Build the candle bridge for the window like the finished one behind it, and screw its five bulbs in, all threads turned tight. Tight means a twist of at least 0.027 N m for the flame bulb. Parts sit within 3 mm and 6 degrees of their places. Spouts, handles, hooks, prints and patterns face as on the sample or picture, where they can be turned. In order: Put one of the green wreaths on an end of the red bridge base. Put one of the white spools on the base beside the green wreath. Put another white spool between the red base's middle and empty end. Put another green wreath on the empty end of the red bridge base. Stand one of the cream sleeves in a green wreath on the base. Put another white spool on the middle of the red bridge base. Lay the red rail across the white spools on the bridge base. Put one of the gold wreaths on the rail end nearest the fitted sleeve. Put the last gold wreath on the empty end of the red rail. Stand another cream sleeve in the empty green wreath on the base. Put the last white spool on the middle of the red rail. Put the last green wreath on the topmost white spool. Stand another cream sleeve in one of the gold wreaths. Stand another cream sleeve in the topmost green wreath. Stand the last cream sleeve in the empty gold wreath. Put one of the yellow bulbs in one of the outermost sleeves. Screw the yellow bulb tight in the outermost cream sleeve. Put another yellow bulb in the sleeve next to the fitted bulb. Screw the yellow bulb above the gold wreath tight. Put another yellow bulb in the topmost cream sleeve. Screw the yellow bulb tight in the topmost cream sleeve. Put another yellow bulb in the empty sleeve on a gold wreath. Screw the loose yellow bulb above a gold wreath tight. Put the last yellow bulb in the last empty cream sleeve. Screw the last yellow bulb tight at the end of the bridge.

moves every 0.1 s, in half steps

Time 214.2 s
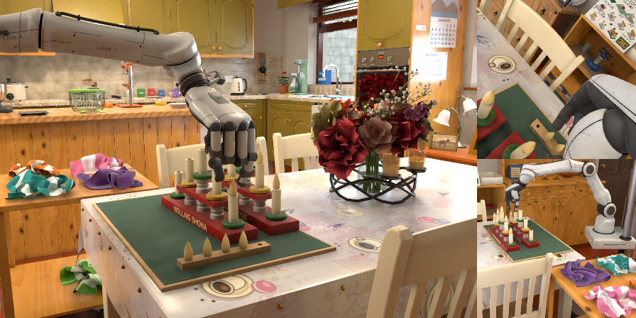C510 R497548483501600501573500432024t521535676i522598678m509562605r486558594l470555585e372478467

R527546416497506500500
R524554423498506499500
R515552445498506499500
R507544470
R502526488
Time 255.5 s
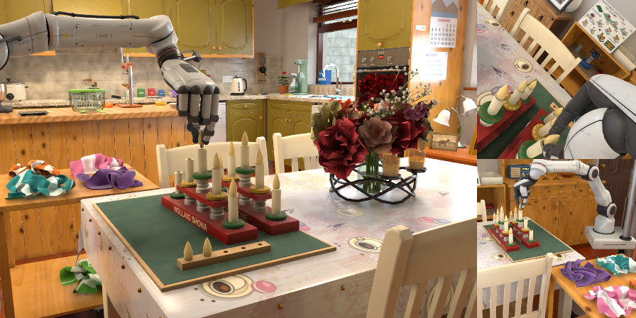C510 R478531525503600498569497428002t521549676i522582678m509564590r486560580l469559573e369482484

R498504493
R498504496
R500504497
R498504499
hold
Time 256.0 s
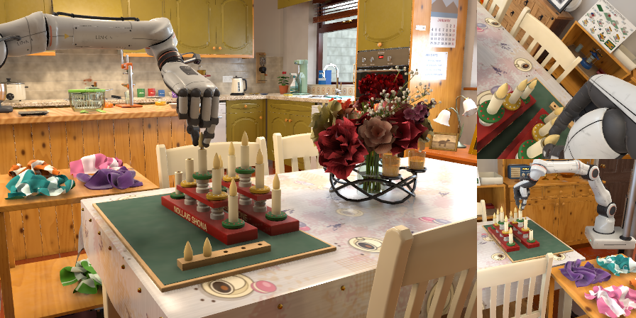C510 R478533524503600498569496428002t521550676i522582678m509564590r486560580l469559573e368482484

hold
Rm500500501r500500501l500500501
Rt500500499i500500499m500500502r500499502l500499502
Rt500495500i501505500m500500504r500499503l501499503
Rt496496500i504504500m500499504r500499503l501499503
Rt491499500i509500500m500499504r500500503
Rt486505500i512495500r500500503l500500502
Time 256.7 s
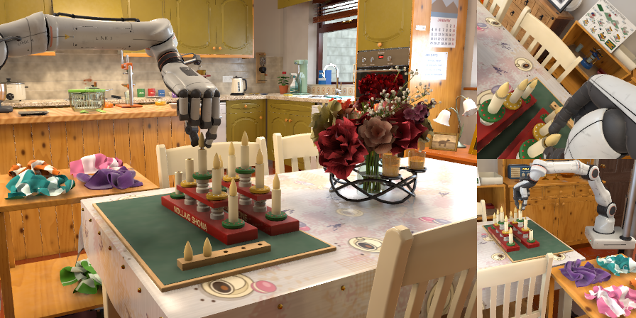C510 R478533524503600498569497428008t518546676i525586678m509563594r486559583l469558576e368482484

Rt488508500i511493500m500500502
Rt495509500i505493500m500500502l501500502
Rt504510499i498490498r500499501
Rt510512499i494487497r500499501
Rt512507499i495491497m500500501r500500501l500500501
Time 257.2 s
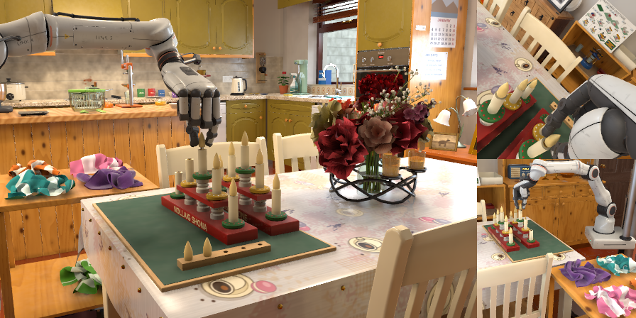C510 R478533524503600498569497428000t508557676i535576678m509563598r486558587l470558579e368482484

Ri496492497r500500501
Rt511507499i496492497
Rt511507498i495491496m500500501r500500501
Rt512508497i495490495
Rt512510496i495489495l501500501
